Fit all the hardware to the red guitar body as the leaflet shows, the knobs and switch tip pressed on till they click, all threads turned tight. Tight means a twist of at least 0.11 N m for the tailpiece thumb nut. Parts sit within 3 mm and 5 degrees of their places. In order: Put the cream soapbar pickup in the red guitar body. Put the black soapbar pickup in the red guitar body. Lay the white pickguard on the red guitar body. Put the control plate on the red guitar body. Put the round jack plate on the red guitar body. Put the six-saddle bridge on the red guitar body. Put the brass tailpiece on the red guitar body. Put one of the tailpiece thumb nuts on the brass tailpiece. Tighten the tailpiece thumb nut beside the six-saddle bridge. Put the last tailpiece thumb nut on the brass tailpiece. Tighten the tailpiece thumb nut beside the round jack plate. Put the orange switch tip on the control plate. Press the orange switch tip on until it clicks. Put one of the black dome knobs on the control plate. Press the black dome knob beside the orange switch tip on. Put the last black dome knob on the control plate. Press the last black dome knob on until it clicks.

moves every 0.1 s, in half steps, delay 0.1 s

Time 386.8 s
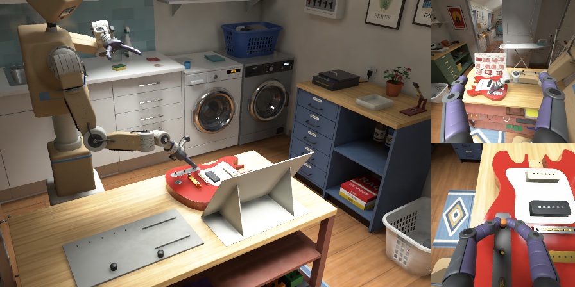C527 R480721643559573534550500413003t500490645i500510646e384667599 L400607691560521423421500438126t500575646i500426647e348622788

hold
Rt500519490i500471483
Rt500507497i500489496
Rt500499500i500501500
Rt500497500i500503500
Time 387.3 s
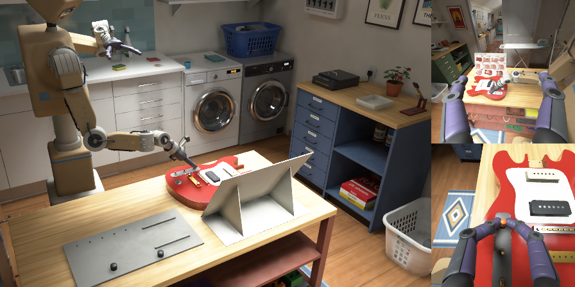C527 R480721643559573534550500413004t500490645i500510646e384667599 L400607691560521423421500438126t500575646i500426647e348622788

Rt500495500i500504500
Rt500492500i500507500
Rt500493501
Rt500496501
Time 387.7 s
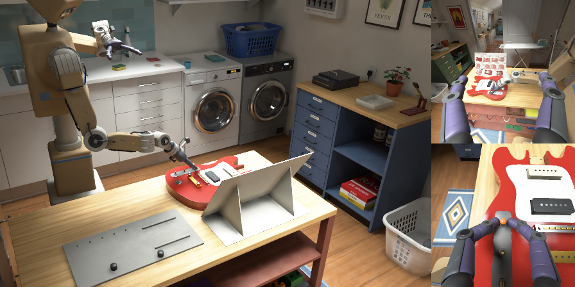C527 R480723643558574534550500413014t500484645i500515646e384667599 L401607690560521423421500438126t500575646i500426647e349622788

hold
hold
hold
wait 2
R498472499
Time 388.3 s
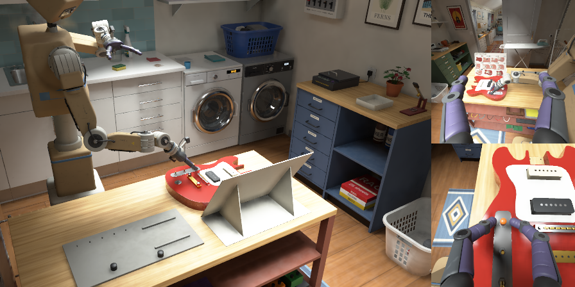C527 R480723643559574534550500413022t500480646i500519647e384667599 L400607690560521423421500438126t500575646i500426647e349622788

R498452499
R498458499
R499476498
R505488484503500495500
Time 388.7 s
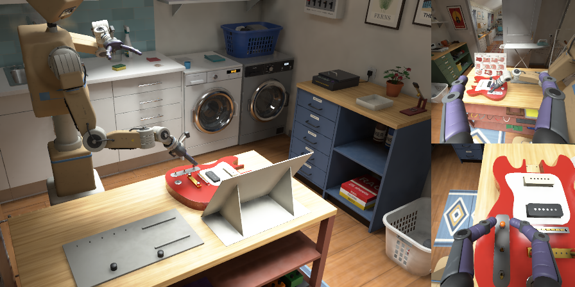C527 R480716643559574534550500413022t500480646i500519647e384667599 L400607690560521423421500438126t500575646i500426647e349622788

R512494471504500493500
R508502477
R501504491501500498500
R498508501
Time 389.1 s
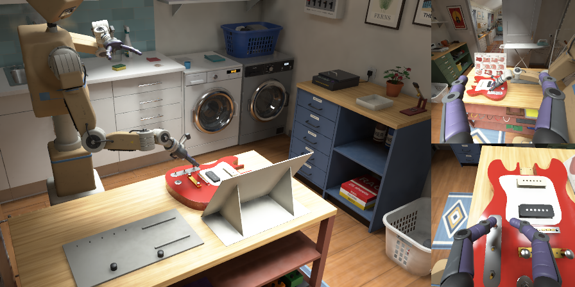C527 R482716639561571535550500413022t500480646i500519647e384667597 L400607690560521423421500438126t500575646i500426647e349622788

R498512501
R498512501
R496516499
R495518497
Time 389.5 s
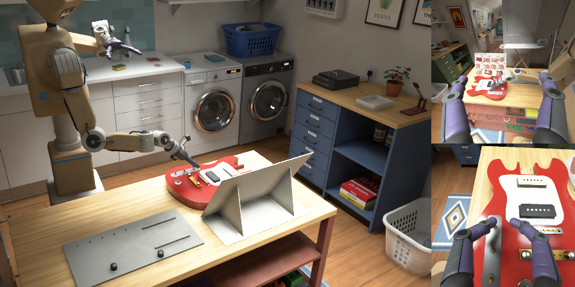C527 R483717639562570536550500413022t500481646i500519647e384667597 L400607691560521423421500438126t500575646i500426647e349622788

R495520497
hold
hold
hold
R495500497t500491501i500506500
